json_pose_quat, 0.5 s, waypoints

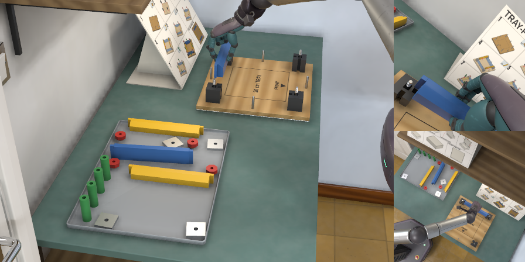R 602 -458 916, 0 0 -100, 100 -2 0, 21, tips 14 28 124, 23 64 125, 5 65 126, -10 43 55, -22 42 50. Base. Camera 391 1155 1755, 15 -81 -57, -98 -18 0
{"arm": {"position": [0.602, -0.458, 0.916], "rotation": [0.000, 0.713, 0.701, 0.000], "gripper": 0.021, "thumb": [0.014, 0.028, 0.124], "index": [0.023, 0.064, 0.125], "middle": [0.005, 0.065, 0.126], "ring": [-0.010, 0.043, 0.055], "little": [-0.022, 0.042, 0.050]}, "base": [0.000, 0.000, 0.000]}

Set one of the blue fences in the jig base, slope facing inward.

{"arm": {"position": [0.602, -0.462, 0.898], "rotation": [0.000, 0.713, 0.701, 0.003], "gripper": 0.007, "thumb": [0.017, 0.055, 0.114], "index": [0.022, 0.051, 0.120], "middle": [0.005, 0.051, 0.119], "ring": [-0.010, 0.042, 0.056], "little": [-0.022, 0.042, 0.051]}}
